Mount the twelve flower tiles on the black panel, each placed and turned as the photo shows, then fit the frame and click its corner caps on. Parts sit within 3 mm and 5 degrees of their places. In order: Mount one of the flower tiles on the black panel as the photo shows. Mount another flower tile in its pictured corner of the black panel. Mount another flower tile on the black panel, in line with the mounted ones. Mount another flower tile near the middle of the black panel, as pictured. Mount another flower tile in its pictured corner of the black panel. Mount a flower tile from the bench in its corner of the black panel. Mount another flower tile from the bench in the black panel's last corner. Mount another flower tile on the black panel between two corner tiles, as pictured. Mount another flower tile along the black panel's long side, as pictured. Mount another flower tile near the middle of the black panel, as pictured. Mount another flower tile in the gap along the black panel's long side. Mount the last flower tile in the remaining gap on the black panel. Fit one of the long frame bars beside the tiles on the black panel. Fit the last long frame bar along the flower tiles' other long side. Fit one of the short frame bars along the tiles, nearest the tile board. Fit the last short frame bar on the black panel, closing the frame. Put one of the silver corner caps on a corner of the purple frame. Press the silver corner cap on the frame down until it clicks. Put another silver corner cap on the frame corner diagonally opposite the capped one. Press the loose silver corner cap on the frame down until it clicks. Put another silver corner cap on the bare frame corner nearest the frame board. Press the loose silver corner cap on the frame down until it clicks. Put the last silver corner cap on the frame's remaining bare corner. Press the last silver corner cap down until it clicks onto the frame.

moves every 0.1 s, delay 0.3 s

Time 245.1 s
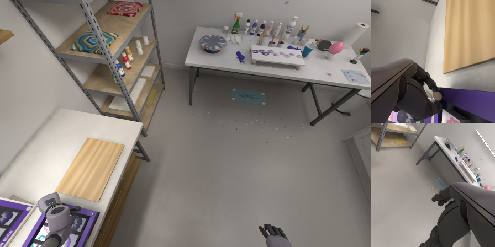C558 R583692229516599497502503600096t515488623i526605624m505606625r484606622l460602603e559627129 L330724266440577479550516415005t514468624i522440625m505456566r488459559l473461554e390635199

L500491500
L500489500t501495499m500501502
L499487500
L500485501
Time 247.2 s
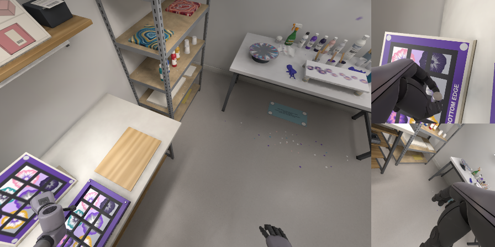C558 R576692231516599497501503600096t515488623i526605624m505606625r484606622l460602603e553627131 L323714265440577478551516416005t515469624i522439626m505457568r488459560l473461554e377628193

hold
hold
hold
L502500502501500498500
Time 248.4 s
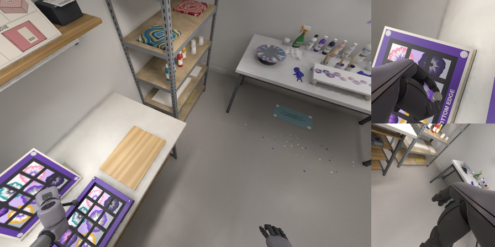C558 R585694230516599497502503600096t515488623i526605624m505606625r484606622l460602603e561630131 L341717275456589486553513416005t515469624i522439626m505457568r488459560l473461554e384629195

L520500521506501486500
L520500520506500486500
L520500521506500486500
L520500521506500486500
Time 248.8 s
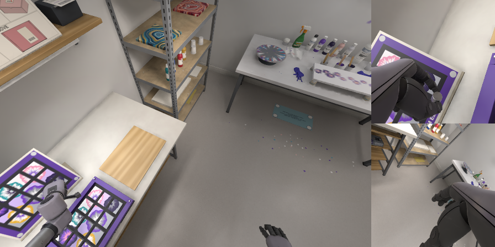C558 R585694230516599497502503600096t515488623i526605624m505606625r484606622l460602603e561630131 L350717284474596494555509417005t515469624i522439626m505457568r488459560l473461554e383629198

L520500520506501486500
L519500520506501487500
L520501520506500486500
L520501520506500486500
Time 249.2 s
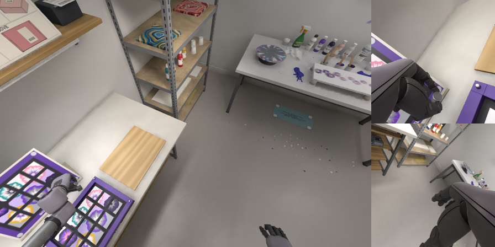C558 R585694230516599497502503600096t515488623i526605624m505606625r484606622l460602603e561630131 L359718293495600503556505417005t515469624i522439626m505457568r488459560l473461554e383630201

L519501520506501487500
L520501521506501486500
L520501520506500486500
L520501520506500486500
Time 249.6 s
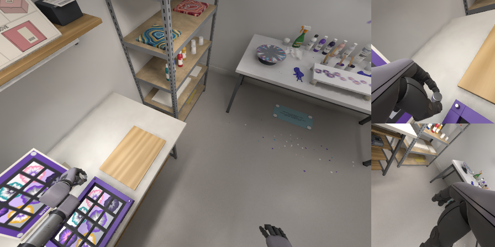C558 R585694230516599497502503600096t515488623i526605624m505606625r484606622l460602603e561630131 L368718302515598512556502417005t515469624i522439626m505457568r488459560l473461554e385633204

L519502519506500487500
L518501519506500488500
L518502518505500488500
L517503517505501489500
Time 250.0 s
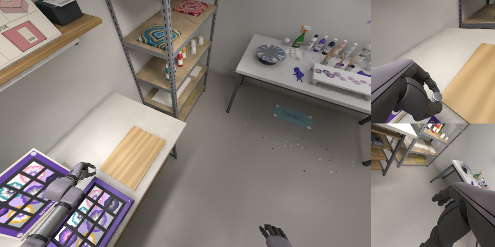C558 R585694230516599497502503600096t515488623i526605624m505606625r484606622l460602603e561630131 L377718311534592520556498417005t515469624i522439626m505457568r488459560l473461554e388636209

L515506515504501490500
L513513513504500491500
L512521512503500492500
L509527509502500493500
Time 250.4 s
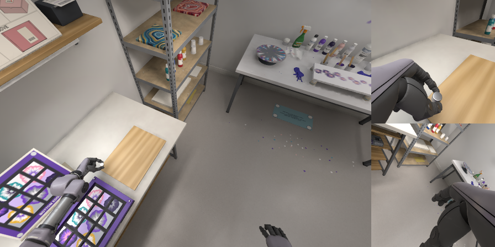C558 R585694230516599497502503600096t515488623i526605624m505606625r484606622l460602603e561630131 L385720318548583527554495416005t515469624i522439626m505457568r488459560l473461554e392639215

L506528507502500495500
L503523504t501494498
L502516501t501493498i500506498m500499499
L500508500t501492498i500507498r500500499
